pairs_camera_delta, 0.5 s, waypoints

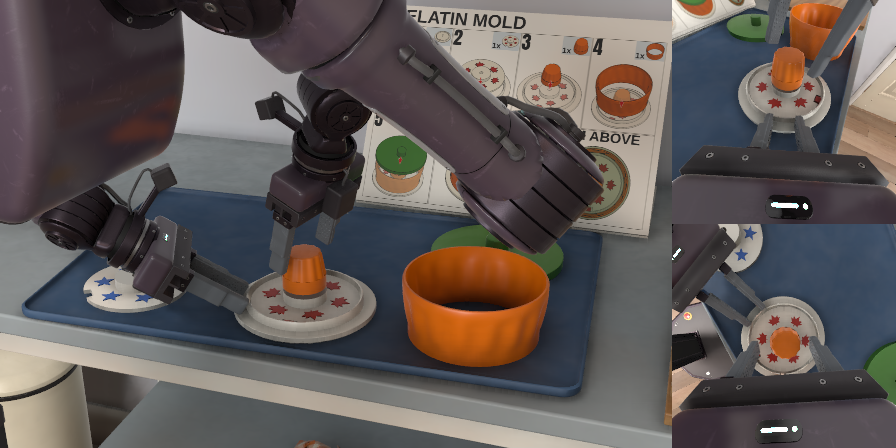R -38 27 1180, -18 76 63, 63 -40 67, 72. L -118 83 1204, 84 46 29, 9 41 -91, 30. Base. Camera 599, -2 -91 -41

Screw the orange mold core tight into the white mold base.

R: position x=+0 y=-16 z=-2 rotation rx=-11.2 ry=-7.3 rz=-15.5 | L: position x=+1 y=+5 z=+3 rotation rx=+0.1 ry=-0.1 rz=+0.2 | base forward=+1 left=+0 turn_left=+0.0
